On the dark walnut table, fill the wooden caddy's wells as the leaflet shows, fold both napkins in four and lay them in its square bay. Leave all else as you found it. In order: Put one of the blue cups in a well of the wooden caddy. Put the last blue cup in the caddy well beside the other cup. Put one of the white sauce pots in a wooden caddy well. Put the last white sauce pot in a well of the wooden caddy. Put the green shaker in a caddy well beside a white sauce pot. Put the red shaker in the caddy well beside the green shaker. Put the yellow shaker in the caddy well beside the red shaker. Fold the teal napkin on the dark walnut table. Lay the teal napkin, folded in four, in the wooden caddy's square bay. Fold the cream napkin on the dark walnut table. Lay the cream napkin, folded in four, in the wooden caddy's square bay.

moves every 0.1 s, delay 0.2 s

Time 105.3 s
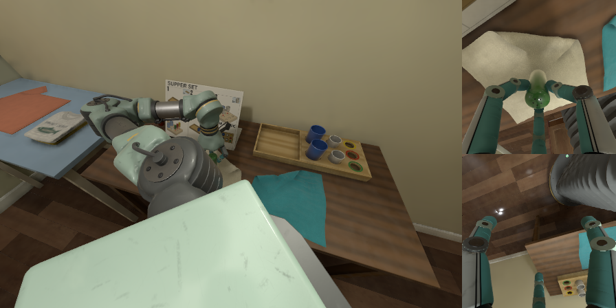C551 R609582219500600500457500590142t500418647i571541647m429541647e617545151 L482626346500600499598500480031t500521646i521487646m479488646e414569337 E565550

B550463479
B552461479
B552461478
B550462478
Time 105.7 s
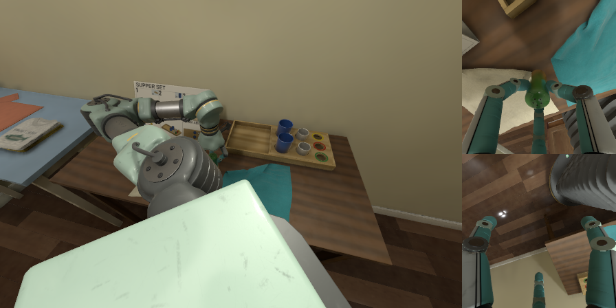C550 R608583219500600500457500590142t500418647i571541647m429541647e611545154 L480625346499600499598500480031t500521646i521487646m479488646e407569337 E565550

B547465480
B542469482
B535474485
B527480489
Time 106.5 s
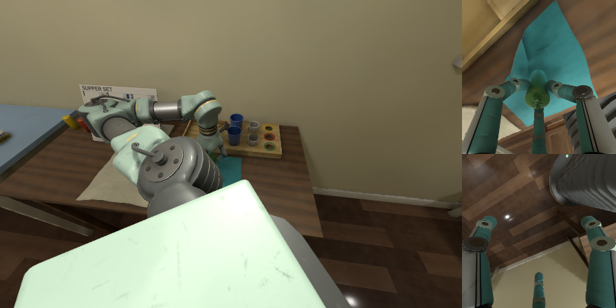C550 R607583219499600500457500590142t500418647i571541647m429541647e612545153 L479625346499600499598501480031t500521646i521487646m479488646e408569337 E565550

hold
hold
hold
hold
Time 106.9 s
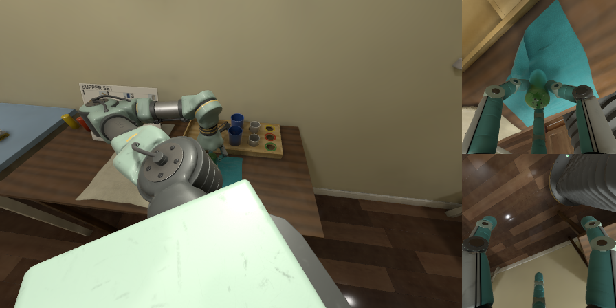C550 R608583219500600500457500590142t500418647i571541647m429541647e615545152 L481625347500600499598500480031t500521646i521487646m479488646e412569337 E565550

hold
hold
hold
hold
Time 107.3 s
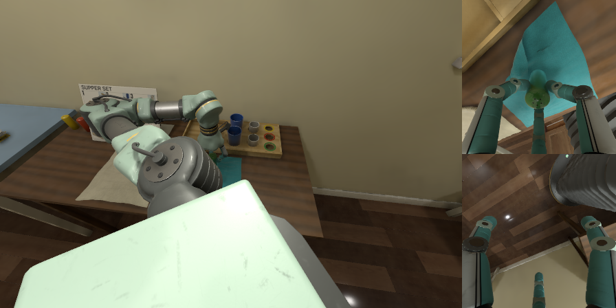C550 R608583219500600500457500590142t500418647i571541647m429541647e614545153 L480625347499600499598500480031t500521646i521487646m479488646e411569337 E565550

Lm526513486
hold
L500498499
L504496501
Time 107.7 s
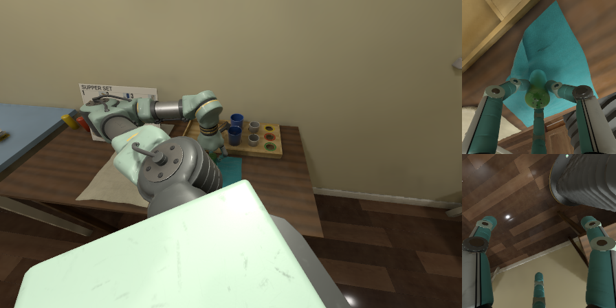C550 R608583219500600500457500590142t500418647i571541647m429541647e614545153 L480625347499600499598500480031t500521646i522487646m479488646e411569337 E565550

L509494504
L522489510
L536485517
L548485523e549487546
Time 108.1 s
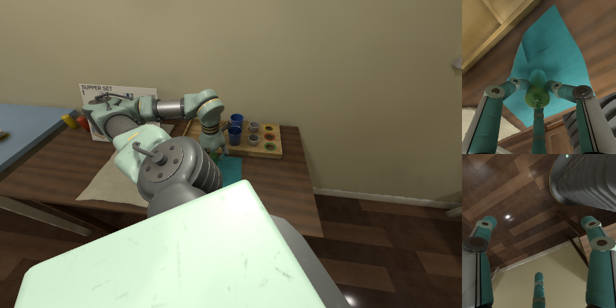C550 R608583219500600500457500590142t500418647i571541647m429541647e614545153 L485624349499600499598500480031t500521646i522487646m479488646e414568341 E565550

L556488526e555485547
L559492528
L560495528
L560497528501500499500
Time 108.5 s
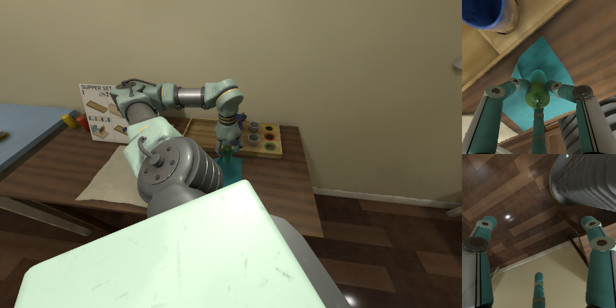C550 R608583219500600500457500590142t500418647i571541647m429541647e614545152 L500620357499600499598501480031t500521646i522487646m479488646e430563356 E565550

L560498528
L560498529
L561498529e565471519
L561499528
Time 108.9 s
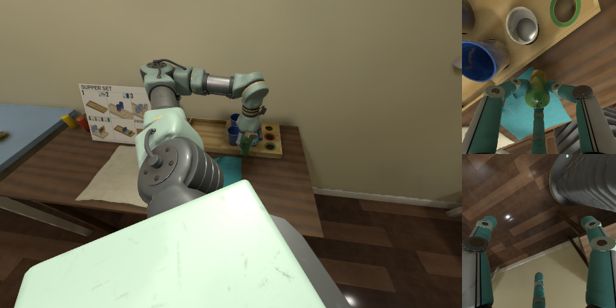C550 R608583219500600500457500590142t500418647i571541647m429541647e614544152 L520620367499600499598501480031t500521646i522487646m479488646e450553366 E565550

L560500528501500499500
L552504525
L543507520
L528506512
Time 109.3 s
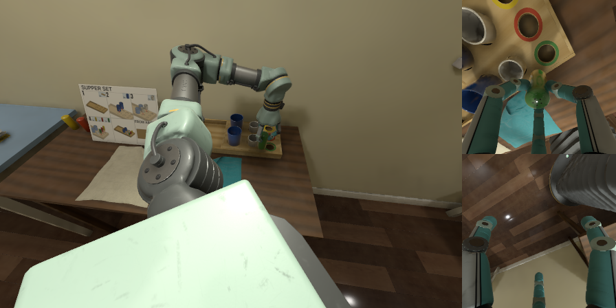C550 R608583219500600500457500590142t500418647i571541647m429541647e614545152 L539621377499600499598501480031t500521646i522487646m479488646e471547371 E565550

hold
L505500501
hold
hold
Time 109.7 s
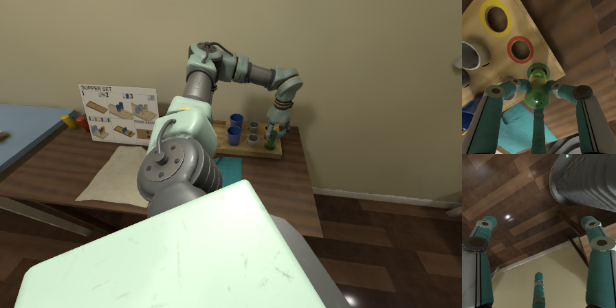C550 R608583219500600500457500590142t500418647i571541647m429541647e613545152 L546623380500600500598500480031t500521646i522487646m479488646e478546371 E565550

L499498499
hold
hold
L498498499
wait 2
